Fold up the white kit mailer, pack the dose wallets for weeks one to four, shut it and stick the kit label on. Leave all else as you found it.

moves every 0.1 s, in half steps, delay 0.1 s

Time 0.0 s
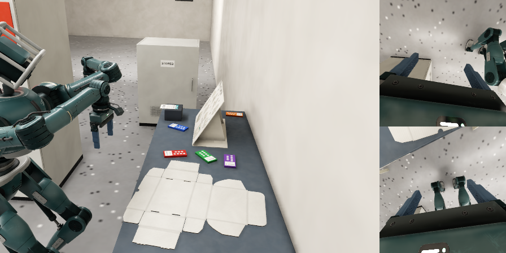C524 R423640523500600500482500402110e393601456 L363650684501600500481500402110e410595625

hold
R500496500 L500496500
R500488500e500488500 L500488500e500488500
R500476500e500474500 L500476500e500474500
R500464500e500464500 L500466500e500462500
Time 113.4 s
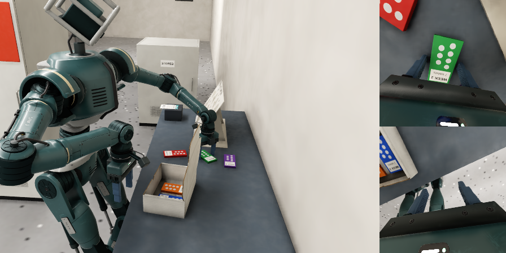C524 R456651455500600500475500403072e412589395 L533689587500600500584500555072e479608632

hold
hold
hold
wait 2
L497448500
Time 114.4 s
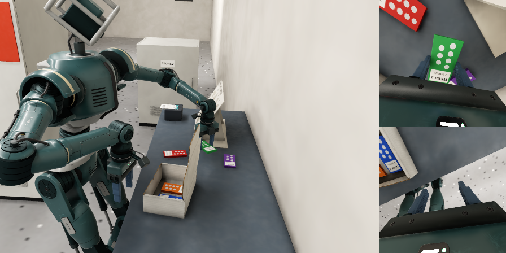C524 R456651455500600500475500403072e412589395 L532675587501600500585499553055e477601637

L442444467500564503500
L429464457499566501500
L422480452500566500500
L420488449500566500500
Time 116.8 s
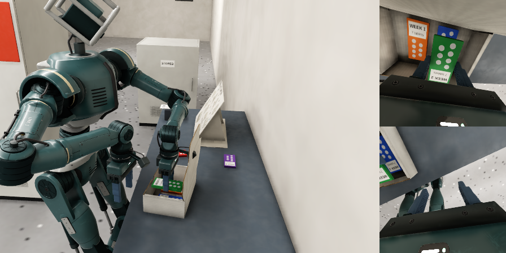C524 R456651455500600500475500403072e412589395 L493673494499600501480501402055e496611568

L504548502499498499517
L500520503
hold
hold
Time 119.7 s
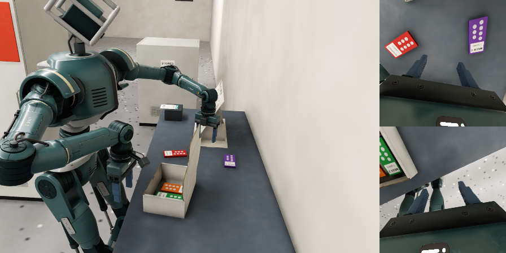C524 R456651454500600500475500403072e412589395 L531659577499600500587500450072e483598632

L615512497501458499500
L609510496501460499500
L579508497500472497500
L535502497502488496500
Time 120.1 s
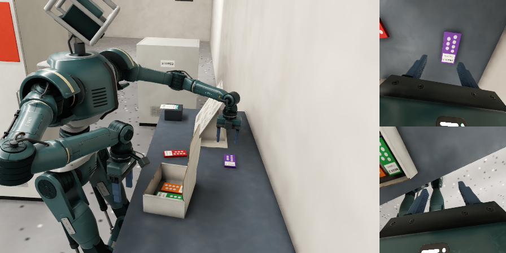C524 R456651455500600500475500403072e412589395 L558662578499600500599501485072e494600614

hold
L500498497501500499500
hold
L501502499
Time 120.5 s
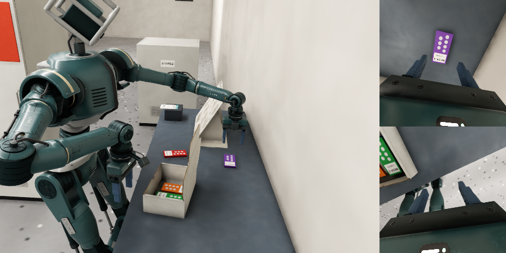C524 R456651455500600500475500403072e412589395 L563663578500600500600500491072e496600610

L497528500
L492568500
L490596501
L496602501
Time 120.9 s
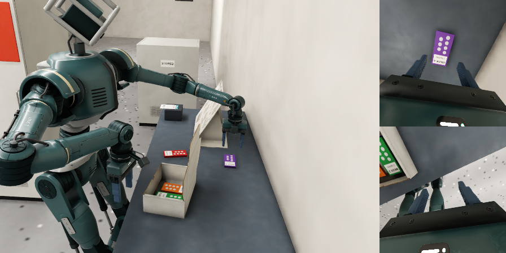C524 R456651455500600500475500403072e412589395 L563667577500600500600500491072e495603609

L499584501499498499500
L499554499
L500528500
hold
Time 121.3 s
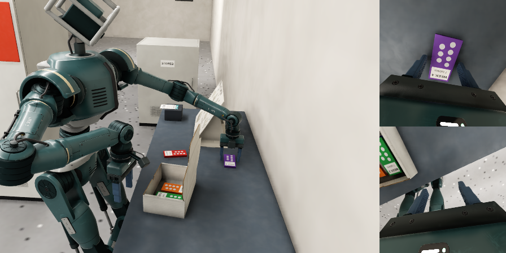C524 R456651454500600500475500403072e412589395 L562687578500600500600500491072e495610604

L500502500
L500500500500500500472
L500500500
hold
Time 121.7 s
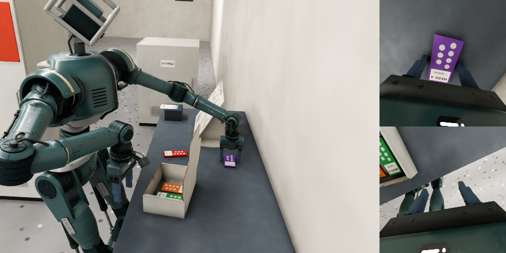C524 R456651455500600500475500403072e412589395 L562688578500600500600500491067e495611603

hold
hold
hold
L496448501
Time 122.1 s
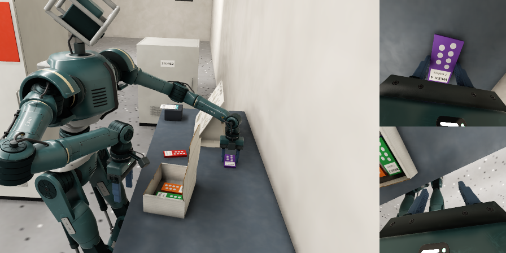C524 R456651455500600500475500403072e412589395 L562688578500600500600500491055e495611603

L489396500500504500500
L477374502500520500500
L460386502500538503500
L428420502500552503500
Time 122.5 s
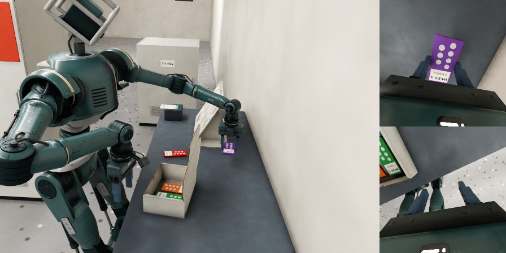C524 R456651455500600500475500403072e412589395 L558668578501600500598499482055e494603613

L395454502500560503500
L375478505500562503500
L371486503499560501500
L373490502499560501500
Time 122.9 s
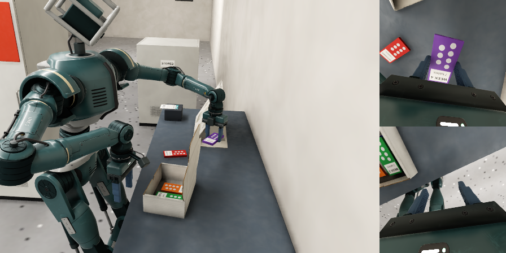C524 R456651455500600500475500403072e412589395 L540659578501600500585500447055e485598629

L374490495500562503500
L384492469500562503500
L396492442501562501500
L409494418501562501500e531510468
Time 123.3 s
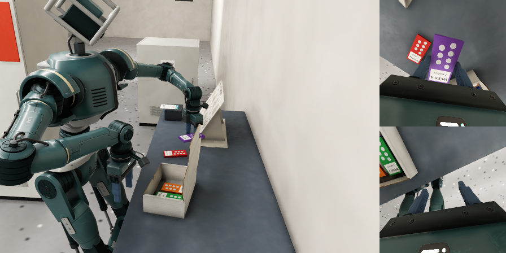C524 R456651455500600500475500403072e412589395 L511657574501600500548500412055e476595640

L425496403499560501500
L445500392499560501500
L463506384499558501500
L474510379500550500500
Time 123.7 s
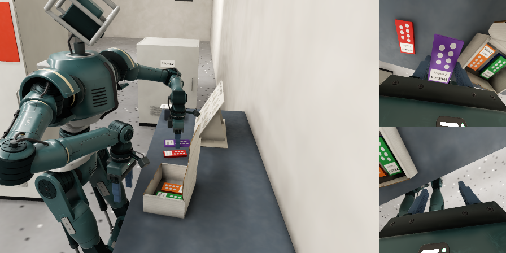C524 R456651455500600500475500403072e412589395 L497657552500600500505500400055e485599629

L478512378500540500500
L483512376500524500500
L488518382
L510542408497500500500
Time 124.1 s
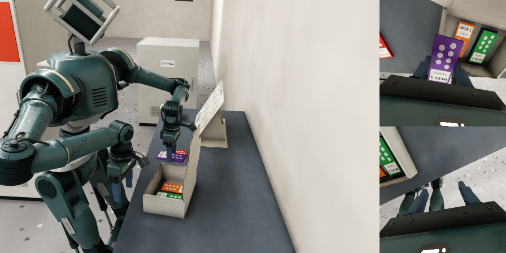C524 R456651455500600500475500403072e412589395 L492659526500600501480501402055e496606603

L532570437
L534598469
L523610489
L511584500
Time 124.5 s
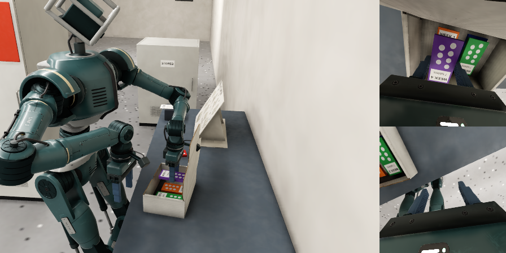C524 R456651455500600500475500403072e412589395 L497676514499600501480501402055e497612588

L504548502499500499517
L501520501
hold
hold
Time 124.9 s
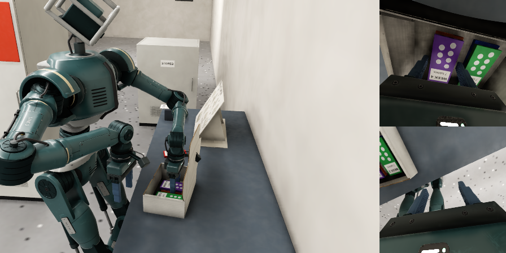C524 R456651455500600500475500403072e412589395 L498685514500600500480500402071e494617587

hold
hold
R504496502500504500464 L500492500500500500464
R529482511504528502500 L499448501
R555466520507554504500 L498402504500498500500
